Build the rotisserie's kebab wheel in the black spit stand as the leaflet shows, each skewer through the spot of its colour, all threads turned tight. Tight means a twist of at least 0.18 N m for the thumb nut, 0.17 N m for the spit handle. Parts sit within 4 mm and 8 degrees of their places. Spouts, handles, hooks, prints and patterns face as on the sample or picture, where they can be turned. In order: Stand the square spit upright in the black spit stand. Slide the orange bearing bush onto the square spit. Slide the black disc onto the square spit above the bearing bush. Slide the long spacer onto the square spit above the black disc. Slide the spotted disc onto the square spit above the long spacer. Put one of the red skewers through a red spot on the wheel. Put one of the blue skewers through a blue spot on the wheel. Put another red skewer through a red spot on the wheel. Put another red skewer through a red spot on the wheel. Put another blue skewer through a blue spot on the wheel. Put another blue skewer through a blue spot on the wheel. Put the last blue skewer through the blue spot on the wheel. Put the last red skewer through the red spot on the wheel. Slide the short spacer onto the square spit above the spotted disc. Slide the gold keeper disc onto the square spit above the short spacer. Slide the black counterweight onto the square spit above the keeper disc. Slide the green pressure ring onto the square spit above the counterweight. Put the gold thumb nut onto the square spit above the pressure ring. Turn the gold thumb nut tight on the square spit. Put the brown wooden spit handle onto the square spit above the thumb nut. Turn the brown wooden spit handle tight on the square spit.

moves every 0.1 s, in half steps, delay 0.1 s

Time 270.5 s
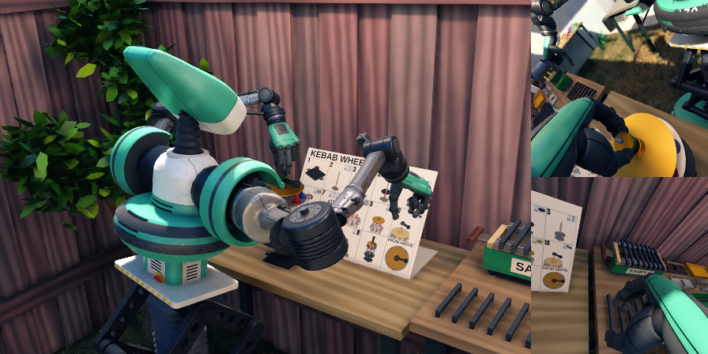C521 R577641564493598516592500539034t515522624i524571626m506571626r490540566l478539559e517608473 L504642648501600501475499597019t516471624i524438625m507436625r490458556l478459551e422608691

L501500498499548502500
L501500498499524502500
hold
hold
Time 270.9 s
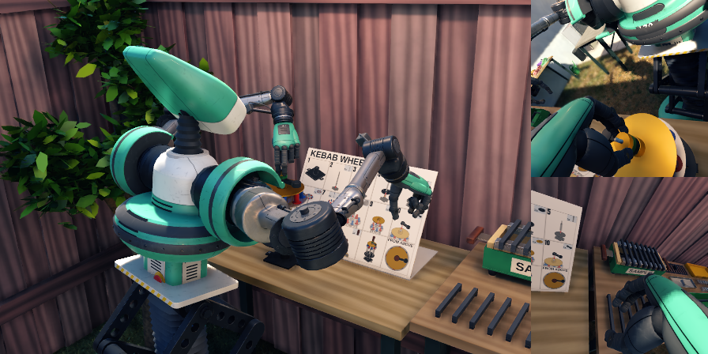C521 R577641564493598516592500539034t515522624i524571626m506571626r490540566l478539559e517608473 L504642648500600500497500600019t516471624i524438625m507436625r490458556l478459551e428610690

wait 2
L500500500500498500500t500481494i499509497m499510496
L500498500500492500500t500498500i500501500m500501500
L500498500502482501500t500501500i500499500m500499500
L500500500502466501500t500501500i499498500m500499500e468488505
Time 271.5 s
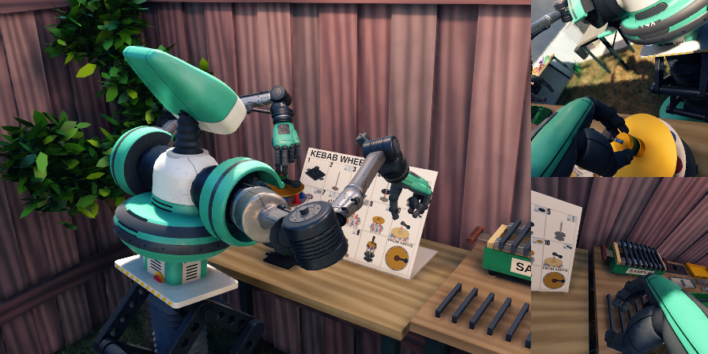C521 R577641564493598516592500539034t515522624i524571626m506571626r490540566l478539559e517608473 L504642648500600500491500600022t516473625i524437626m507435626r490458556l478459551e427609690

L500500500500436500500t500501500i499498500m500498500
L500500500500410500500t500502500i500497500m500498500
L500498500500396500500t500506499i500492499m500493499r500501502l500501502e417480504
L500498500501392498500t500505499i500492499r500502506l500501503
